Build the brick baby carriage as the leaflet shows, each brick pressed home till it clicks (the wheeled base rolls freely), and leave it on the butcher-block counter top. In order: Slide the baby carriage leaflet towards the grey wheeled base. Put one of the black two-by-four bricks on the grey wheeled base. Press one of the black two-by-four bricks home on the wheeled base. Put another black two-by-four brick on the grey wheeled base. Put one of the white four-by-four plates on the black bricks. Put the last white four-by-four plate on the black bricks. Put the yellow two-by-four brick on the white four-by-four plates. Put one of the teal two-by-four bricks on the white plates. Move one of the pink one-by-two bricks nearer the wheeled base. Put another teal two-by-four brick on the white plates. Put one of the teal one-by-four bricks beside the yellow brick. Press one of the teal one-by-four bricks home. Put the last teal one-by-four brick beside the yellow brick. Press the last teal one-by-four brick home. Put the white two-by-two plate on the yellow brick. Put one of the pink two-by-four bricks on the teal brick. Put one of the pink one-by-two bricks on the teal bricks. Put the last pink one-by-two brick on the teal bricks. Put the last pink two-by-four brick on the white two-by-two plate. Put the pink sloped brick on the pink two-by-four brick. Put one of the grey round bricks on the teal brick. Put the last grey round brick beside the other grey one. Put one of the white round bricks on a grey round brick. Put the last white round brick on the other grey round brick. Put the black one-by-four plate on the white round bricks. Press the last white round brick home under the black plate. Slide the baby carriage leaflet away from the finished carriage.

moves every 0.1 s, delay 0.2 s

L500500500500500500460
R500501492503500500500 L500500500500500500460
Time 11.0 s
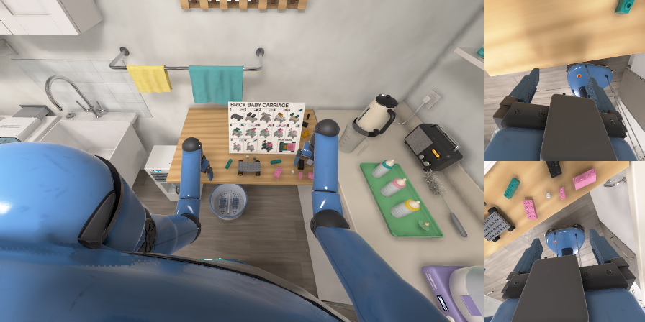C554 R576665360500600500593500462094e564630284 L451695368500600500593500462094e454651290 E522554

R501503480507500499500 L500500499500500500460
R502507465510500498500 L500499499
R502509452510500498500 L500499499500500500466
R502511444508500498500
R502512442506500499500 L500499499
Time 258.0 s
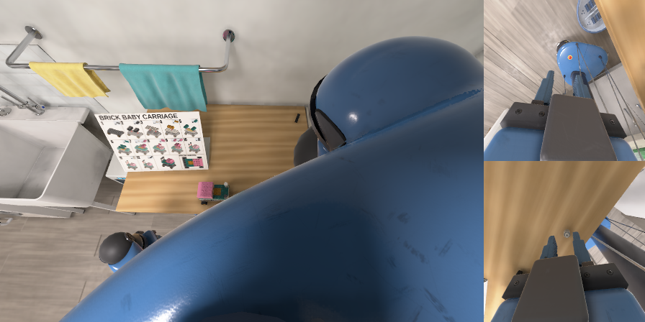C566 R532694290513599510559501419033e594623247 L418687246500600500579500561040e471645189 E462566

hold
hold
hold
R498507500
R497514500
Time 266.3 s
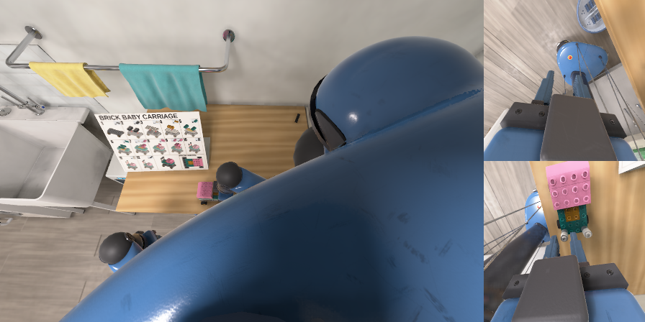C566 R484675292486599500504501600024e563646269 L418687246500600500579500561040e471645189 E462566

R520503541501504499540
R527506548502505499540
R532507551503506499530
R535508552503505499500
R538509552503505498500
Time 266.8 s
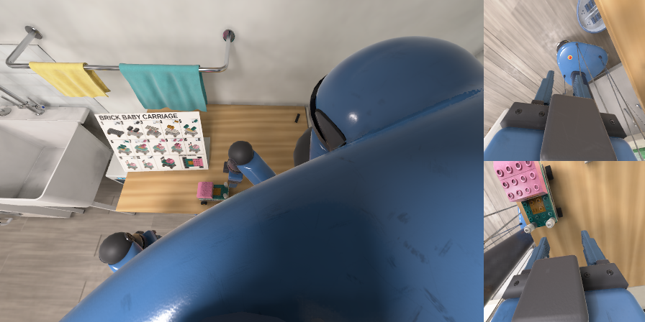C566 R494674311486599502511500599064e556647260 L418687246500600500579500561040e471645189 E462566

R540509551503505497500
R541509550503505497500
R542509550502505497500
R543509550501504496500
R544509548500504496500
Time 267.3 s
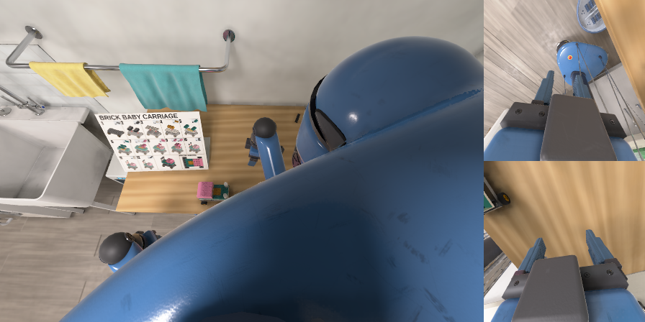C566 R516679339489599507521496598081e540649261 L418687246500600500579500561040e472645189 E462566

R544509547499504497500
R544509547497504497500
R544509547495504497500
R543509547497504498500
R543509548499504498500
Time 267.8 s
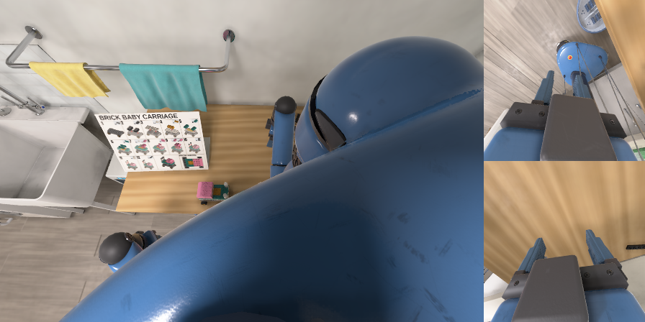C566 R541684365494600503528499596081e536651284 L418687246500600500579500561040e471645189 E462566

R544509547500504498500
R544509547500504497500
R543510547500504497500
R542510547500504498500
R539509544501504498500
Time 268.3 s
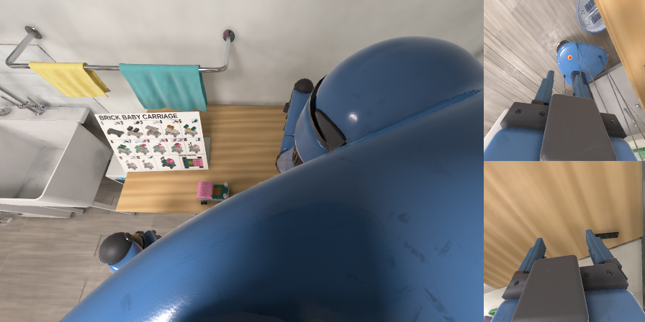C566 R565690390497600500535501594081e544644311 L418687246500600500579500561040e471645189 E462566

R533509538501503498500
R523511526
R512512514501501499500
R504508506
hold
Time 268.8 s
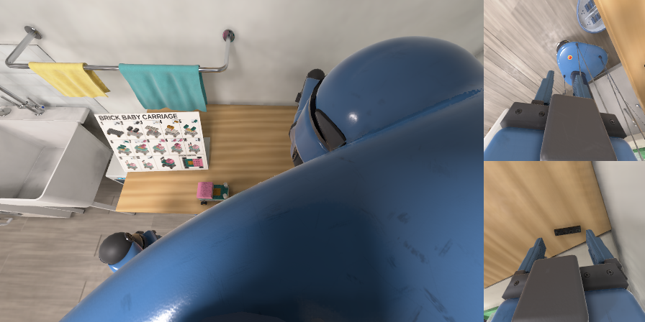C566 R583696408499600499540501592081e555629333 L418687246500600500579500561040e471645189 E462566

hold
hold
hold
hold
R500510500
R500519499
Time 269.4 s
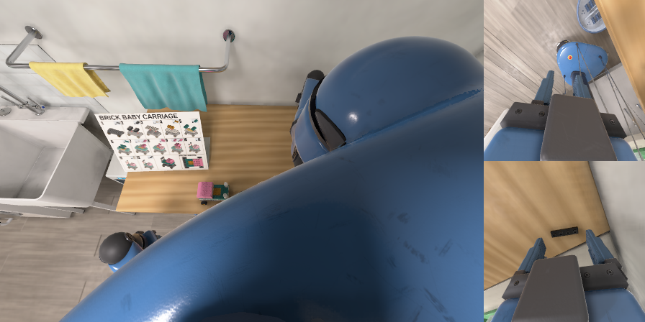C566 R584697410500600500540500592081e556627335 L418687246500600500579500561040e471645189 E462566

R500519499
R500515500
R500510500
R500505500
hold
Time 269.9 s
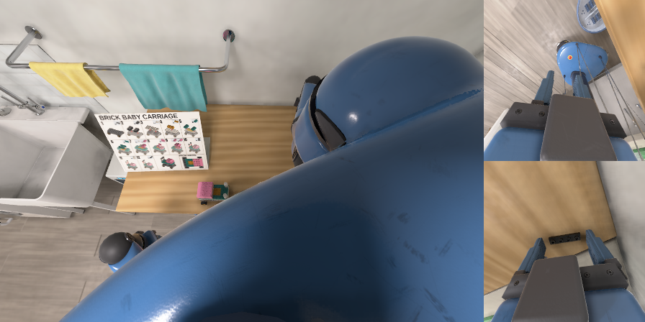C566 R584705410500600500540500592081e557626337 L418687246500600500579500561040e471645189 E462566

R500500499
R500500499500501500460
R500500500500501500460
R500500500500500500460
R500500500
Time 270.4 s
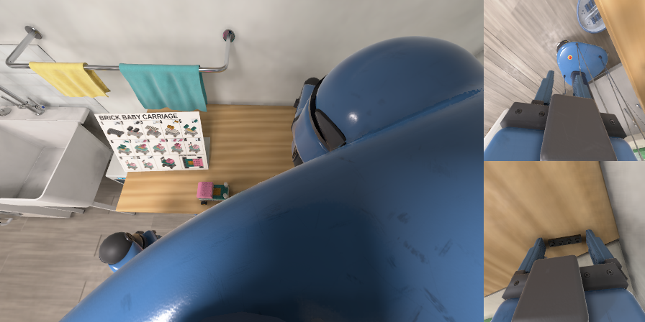C566 R584706409500600500541500591081e557625337 L418687246500600500579500561040e471645189 E462566

hold
hold
hold
hold
R500500500500500500460
R500500500500500500490
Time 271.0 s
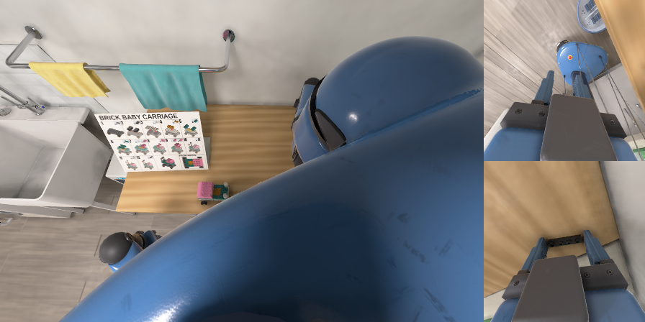C566 R584707409500600500541500591066e557625337 L418687246500600500579500561040e471645189 E462566

R500499500500500500490
R500499500500500500490
R500500500
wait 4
R499487500
R497475499500501500500
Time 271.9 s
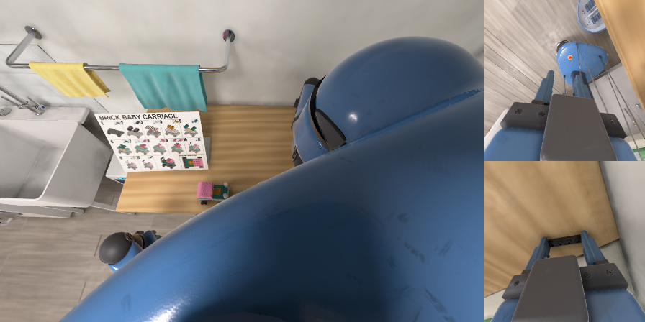C566 R584707410500600500541500591063e557625337 L418687246500600500579500561040e471645189 E462566

R487476497499505500500
R475481495499509500500
R460485493500514500500
R448488491500518500500
R441490490499521500500
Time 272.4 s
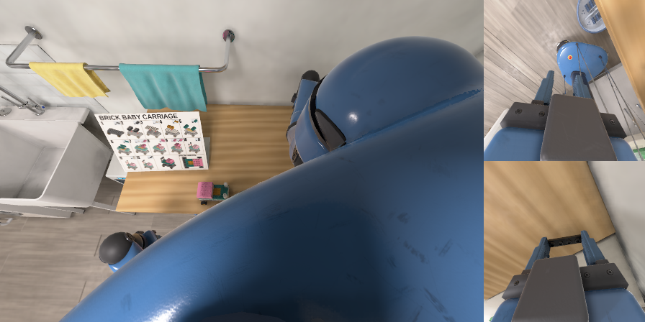C566 R576696408500600500550500587063e553630333 L418687246500600500579500561040e471645189 E462566

R439491490499522501500
R439493489500522501500
R440494489500522501500
R444496490499521501500
R451498492499518500500
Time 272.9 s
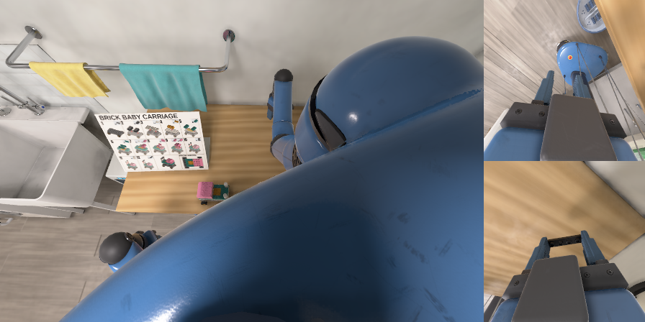C566 R544691403500600500580499560063e540638324 L418687246500600500579500561040e471645189 E462566

R463500494500513500500
R476500496500509501500
R488500498
hold
R501500500500500500500
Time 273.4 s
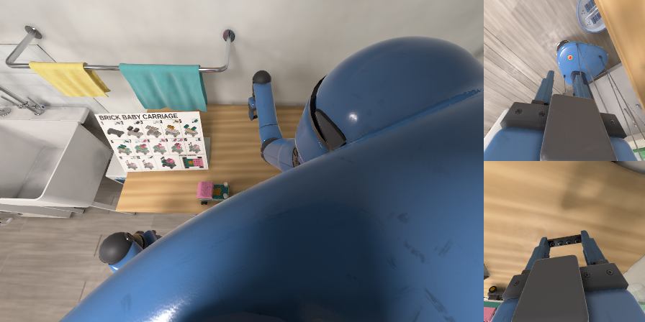C566 R523690400500600500593500537063e531640321 L418687246500600500579500561040e472645189 E462566

hold
hold
B500502498
B499506493
B498511488
